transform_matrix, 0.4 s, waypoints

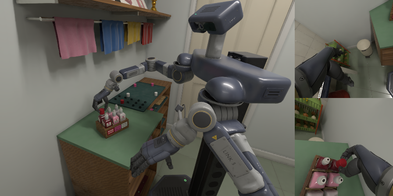R 581 -221 165, 0 0 -100, 91 40 0, 24, tips 15 28 124, 24 67 125, 6 67 125, -10 41 57, -22 41 52. L 293 293 264, 0 0 -100, -100 0 0, 96, tips 15 12 123, 21 -106 124, 4 -106 125, -13 -107 122, -28 -104 102. Base. Camera 343 619 678, -6 -89 -45, -100 5 4
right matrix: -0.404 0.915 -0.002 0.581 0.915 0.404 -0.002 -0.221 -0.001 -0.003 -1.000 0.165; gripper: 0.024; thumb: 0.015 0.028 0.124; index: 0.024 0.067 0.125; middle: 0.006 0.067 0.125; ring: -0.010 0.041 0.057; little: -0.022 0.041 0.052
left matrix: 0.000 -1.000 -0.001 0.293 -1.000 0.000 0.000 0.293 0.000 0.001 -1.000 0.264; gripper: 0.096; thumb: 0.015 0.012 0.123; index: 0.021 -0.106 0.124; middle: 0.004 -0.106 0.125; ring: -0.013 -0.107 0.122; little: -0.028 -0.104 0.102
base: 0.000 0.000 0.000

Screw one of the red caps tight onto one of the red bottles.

right matrix: 0.216 0.976 -0.004 0.582 0.976 -0.216 -0.001 -0.221 -0.002 -0.004 -1.000 0.165; gripper: 0.010; thumb: 0.017 0.045 0.119; index: 0.022 0.058 0.123; middle: 0.005 0.058 0.121; ring: -0.011 0.043 0.056; little: -0.021 0.041 0.051
left matrix: 0.000 -1.000 -0.001 0.293 -1.000 0.000 0.001 0.294 -0.001 0.001 -1.000 0.264
